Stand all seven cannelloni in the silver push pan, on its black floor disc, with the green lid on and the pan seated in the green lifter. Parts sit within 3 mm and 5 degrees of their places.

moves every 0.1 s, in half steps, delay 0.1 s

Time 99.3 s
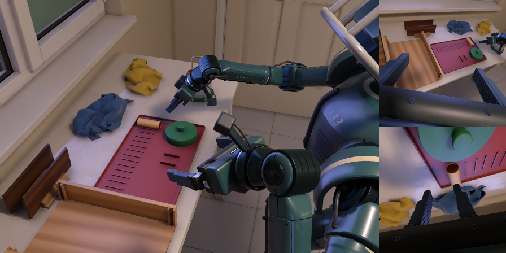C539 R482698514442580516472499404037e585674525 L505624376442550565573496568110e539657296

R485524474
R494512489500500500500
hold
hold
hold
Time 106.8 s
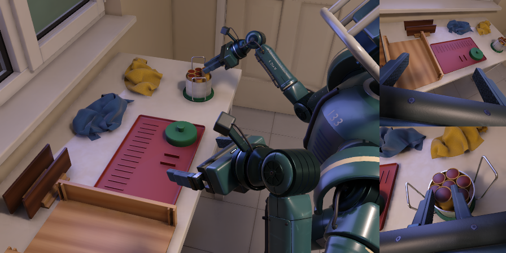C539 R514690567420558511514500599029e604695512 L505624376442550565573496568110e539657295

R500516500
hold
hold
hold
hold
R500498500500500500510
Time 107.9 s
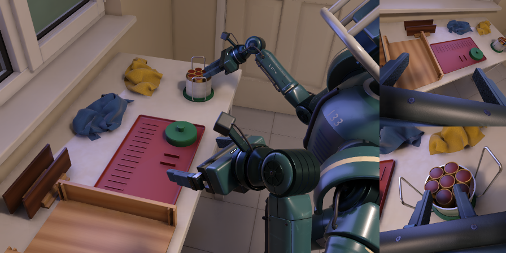C539 R514692567420559511514500599037e604696512 L505624376442550565573496568110e539657295

R500476498e491496502
R503456495e488492508
R505442485500500498507
R501446464501502496500
R494462438499502494500
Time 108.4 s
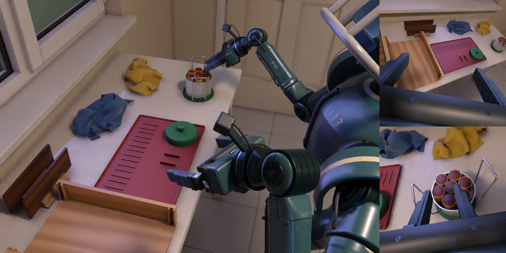C539 R515681563420559512515500599044e602694514 L505624376442550565573496568110e539657295

R488482412497502493500e491514476
R484496399498504491500e488520467
R481508394498504491500e487522463
R479512394498502491500e485522462
R479520396498502491500e497514475
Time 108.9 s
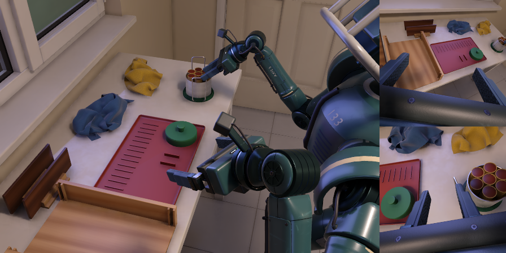C539 R511680537425565513518500598044e599699506 L505624376442550565573496568110e539657295

R481526396498504489500e508508489
R483532396498504489500e515500505
R483532396498502491500e515492517
R483536403497502493500e512490523
R484536411e503492517
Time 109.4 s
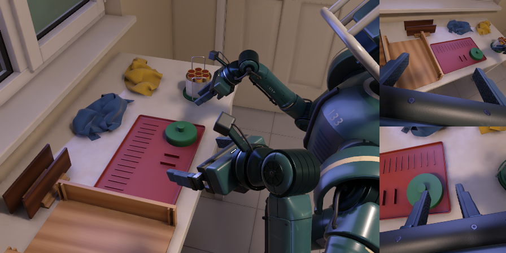C539 R507688510431571515521500598044e602698507 L505624376442550565573496568110e539657296

R487528434498500498500e498494512
R493518456e498498502
R496510479
hold
hold
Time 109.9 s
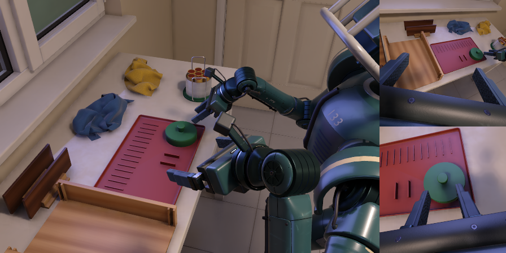C539 R505693500432572515521500598044e602698508 L505624376442550565573496568110e539657295

hold
R493506503
R485516505
R472528507
R464538507
R460542508
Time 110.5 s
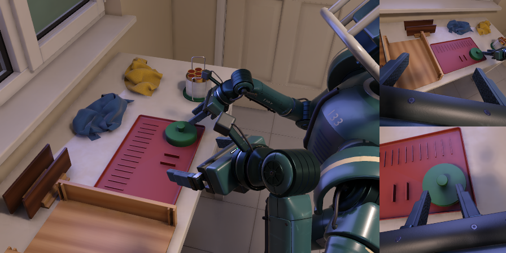C539 R501697501432572514521500598044e600698507 L505624376442550565573496568110e539657295

R462542508
R470536508
R479528504
R485518503
R491510502
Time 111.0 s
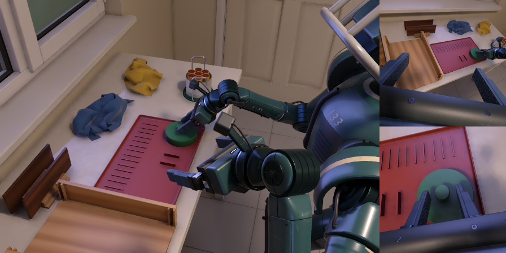C539 R493706502432572514521500598044e598699505 L505624376442550565573496568110e539657295

R496506501
R500502500
hold
R500500500500500500472
hold
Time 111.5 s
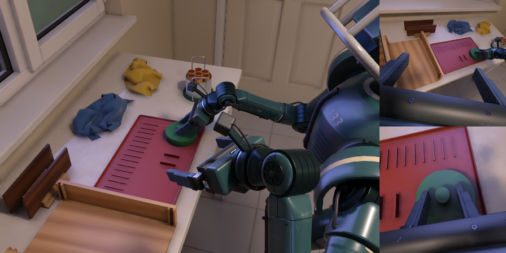C539 R491707502432572514521500598044e598699504 L505624376442550565573496568110e539657295

R500500500
hold
hold
hold
hold
hold
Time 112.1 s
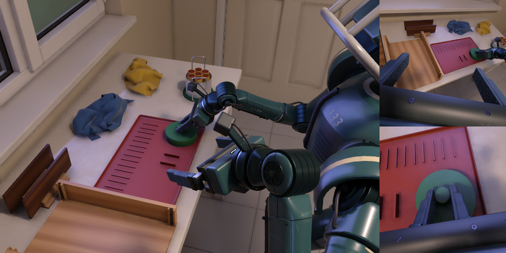C539 R492707502432572514521500598025e598699504 L505624376442550565573496568110e539657295

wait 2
R500490500
R500476502
R501454504
R504440509e484472538
R512432523500498500500e492464549
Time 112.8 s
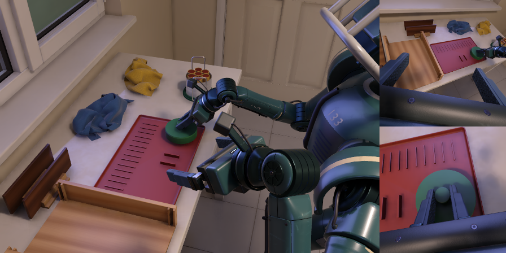C539 R492701503432572514521501598025e595696508 L505624376442550565573496568110e539657295

R523432539500496500500
R530432551500494500500
R535434560500494500500
R538436565500494500500
R539436567500494500500
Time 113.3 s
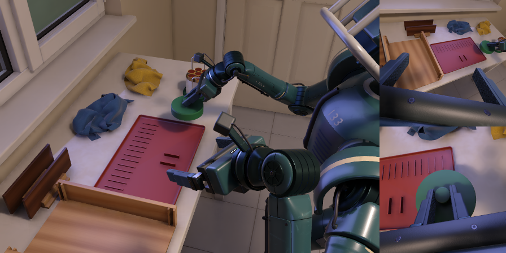C539 R499683515431572512517500599025e598687520 L505624376442550565573496568110e539657296

R539448569
R542462574500498500500e533476527
R544480574e541484521
R544490574e543488517
R535498558500500500500
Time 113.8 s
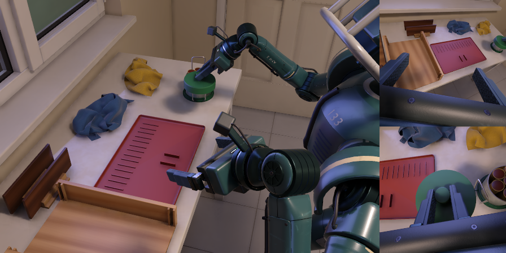C539 R510673534431572510514500599025e608681528 L505624376442550565573496568110e539657295

R523498537
R510500518
R503500507
hold
hold
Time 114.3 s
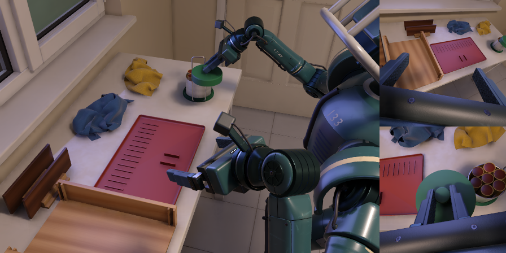C539 R514673541431572510514500599025e611680529 L505624376442550565573496568110e539657295

R497500514
R494500531
R488500557
R485502574
R482502588
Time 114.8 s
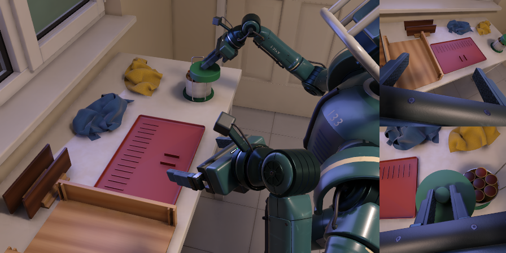C539 R512673550431572509514500599025e610678530 L505624376442550565573496568110e539656295

R481502592e469478510
R483510582
R487522563
R494536538
R499546516
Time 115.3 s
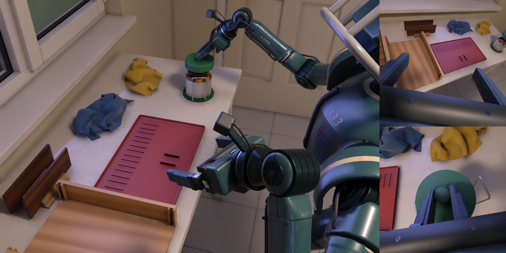C539 R507678570431572509514500599025e603673532 L505624376442550565573496568110e539657296

R499548504
R500540500
R500530500
R500524500
R500520500
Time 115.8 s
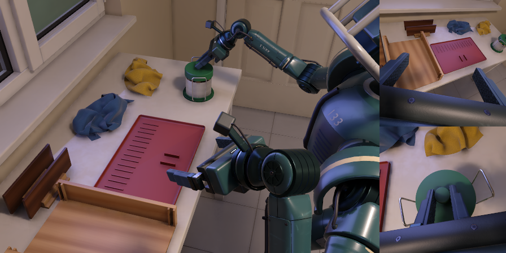C539 R507688571431572509514500599025e605677530 L505624376442550565573496568110e539657296

R500516498
R502512500
R500508500
hold
hold
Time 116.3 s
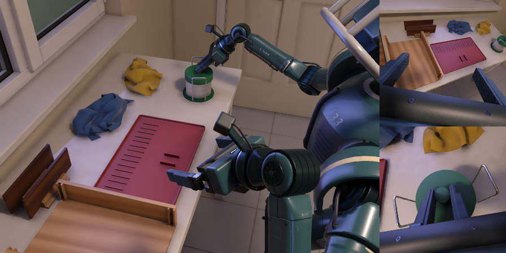C539 R507690571431572510514500599025e606678530 L505624376442550565573496568110e539657296

hold
hold
R500502500
R500504500
R500506500
hold
R502508500
hold
R500500500
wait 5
R500502500500500500520
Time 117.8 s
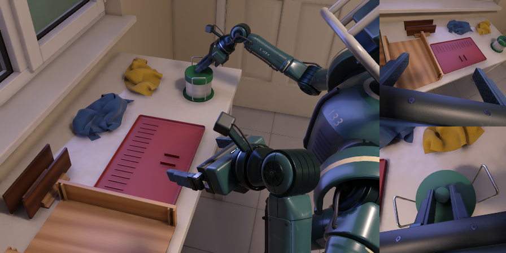C539 R507690571431572509514500599025e606678530 L505624376442550565573496568110e539657296

hold
hold
hold
hold
hold
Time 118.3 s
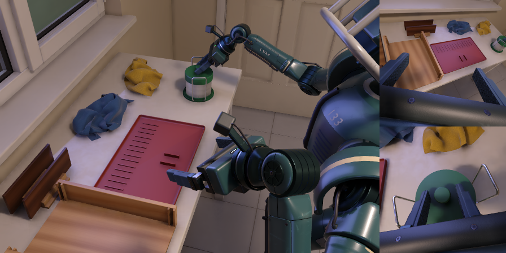C539 R507691571431572509514500599045e606678530 L505624376442550565573496568110e539657296

R502498500
R504492499
R509482498
R517468497
R527454497
R542444494
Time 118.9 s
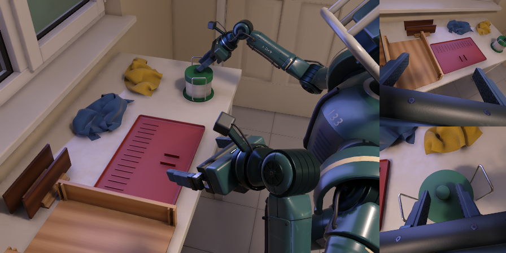C539 R511684570431572510514500599045e609676531 L505624376442550565573496568110e539657296

R553438492
R559438490e541484510
R559442490e537486508
R546456493e527490506
R529470496
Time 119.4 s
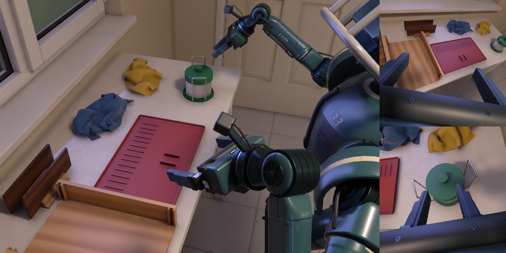C539 R525670568431572510514500599045e619672534 L505624376442550565573496568110e539657295

R515486497
hold
hold
hold
hold
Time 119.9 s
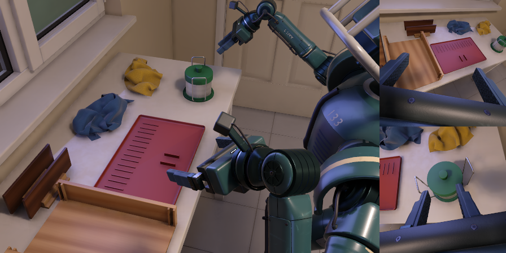C539 R527668568431572510514500599045e620672534 L505624376442550565573496568110e539656295

hold
hold
hold
hold
hold
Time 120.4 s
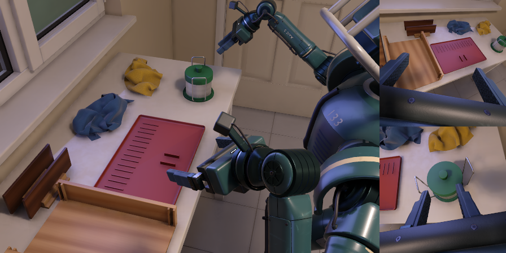C539 R527668568431572510514500599045e620672534 L505624376442550565573496568110e539656295

done
